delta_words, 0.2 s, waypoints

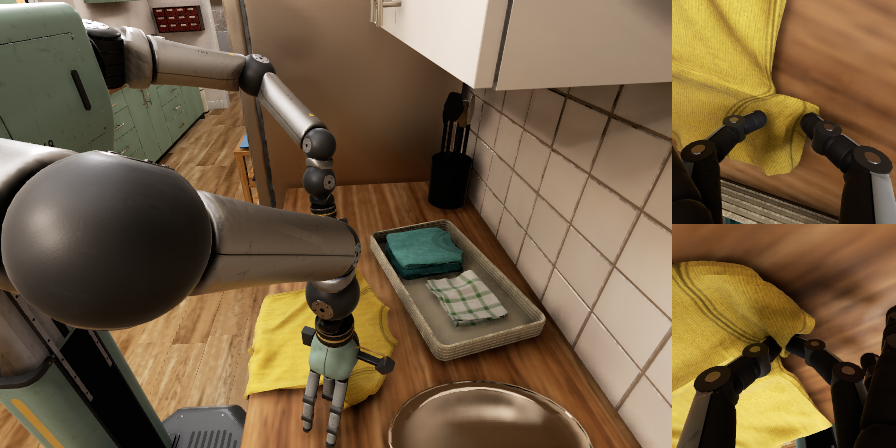R -21 590 373, -1 100 1, -38 1 -92, 1, tips 0 -11 146, 23 87 141, 0 8 147, -23 77 145. L -35 589 677, 8 97 -25, -30 26 92, 28, tips 0 24 145, 23 -102 129, 0 -23 146, -23 -102 129. Base. Camera 1524, -2 55 84, 100 4 0

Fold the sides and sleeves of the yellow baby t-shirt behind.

R right 0 tipaway 0 close 1t500510496i500500500m500484493r500500500 L left 1 down 1 away 1 tipaway 0 open 7t500508502i500499499m500500500r500500499 B501500500
